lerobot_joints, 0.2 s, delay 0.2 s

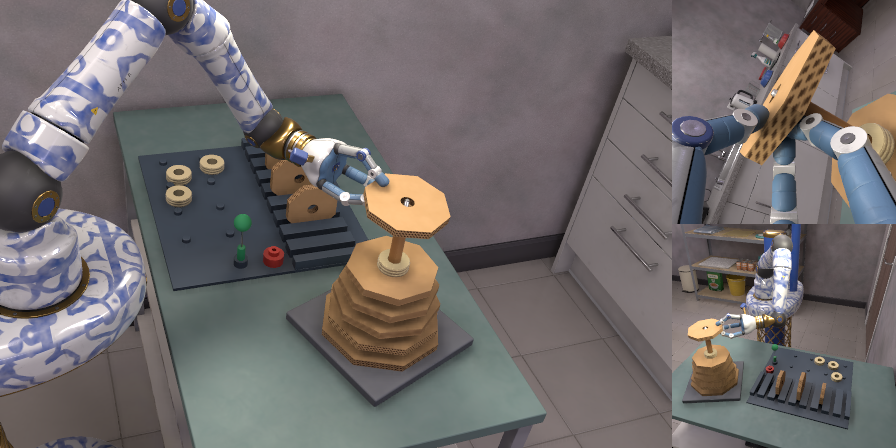R joints -34 50 -15 104 -89 77 -29, 607 -40 302, 50 -87 -2, -4 0 -100, 10, tips 0 -21 147, 5 6 146, -8 5 144. Torso joints 580. Base. Camera 43 -947 1091, 37 68 -63, 91 -39 11
{"j1.pos": -34.2, "j2.pos": 49.5, "j3.pos": -14.5, "j4.pos": 103.9, "j5.pos": -89.0, "j6.pos": 77.1, "j7.pos": -29.0, "grip.pos": 7, "thumb_x.pos": 0.0, "thumb_y.pos": -21.4, "thumb_z.pos": 146.9, "index_x.pos": 4.5, "index_y.pos": 5.5, "index_z.pos": 146.1, "middle_x.pos": -8.5, "middle_y.pos": 5.2, "middle_z.pos": 144.3, "t1.pos": 579.6, "forward.pos": 0.0, "left.pos": 0.0, "turn_left.pos": 0.0}

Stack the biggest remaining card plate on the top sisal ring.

{"j1.pos": -34.1, "j2.pos": 51.2, "j3.pos": -14.4, "j4.pos": 103.5, "j5.pos": -88.9, "j6.pos": 77.0, "j7.pos": -27.8, "grip.pos": 13, "thumb_x.pos": 0.0, "thumb_y.pos": -26.4, "thumb_z.pos": 146.5, "index_x.pos": 10.1, "index_y.pos": 8.2, "index_z.pos": 145.6, "middle_x.pos": -13.4, "middle_y.pos": 7.9, "middle_z.pos": 144.2, "t1.pos": 579.6, "forward.pos": 0.0, "left.pos": -0.1, "turn_left.pos": 0.0}
